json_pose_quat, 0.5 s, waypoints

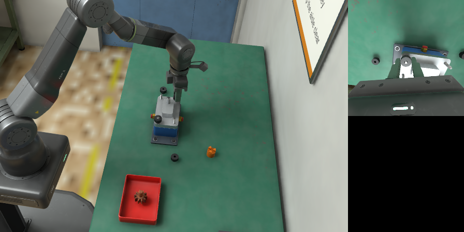R 525 353 105, 0 0 -100, 29 -96 0, 27. Base. Camera 591 -696 1175, -4 66 -75, 99 14 6
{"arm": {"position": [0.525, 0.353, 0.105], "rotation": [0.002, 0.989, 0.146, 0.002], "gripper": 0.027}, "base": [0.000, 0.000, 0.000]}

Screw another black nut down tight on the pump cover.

{"arm": {"position": [0.525, 0.354, 0.105], "rotation": [0.003, 0.999, 0.049, 0.000], "gripper": 0.037}}
